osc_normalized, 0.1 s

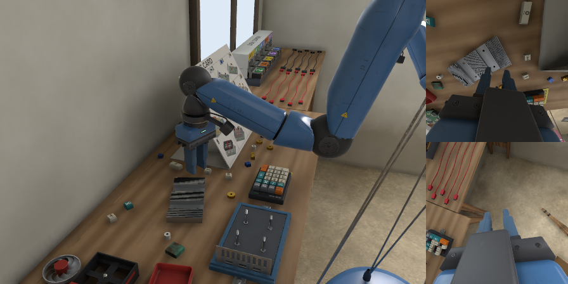R 411 -398 191, 50 -27 -82, -48 -88 0, 28. L 408 429 77, 2 0 -100, 15 -99 0, 28. Base. Camera -238 895 564, 69 -56 -47, -63 -78 0

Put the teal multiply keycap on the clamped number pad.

[0.000, 0.000, 0.000, 0.000, 0.000, 0.000, 0.41, 0.025, 0.178, 0.001, -0.007, 0.004, -0.029, 0.40, 0.000, 0.000, 0.000]
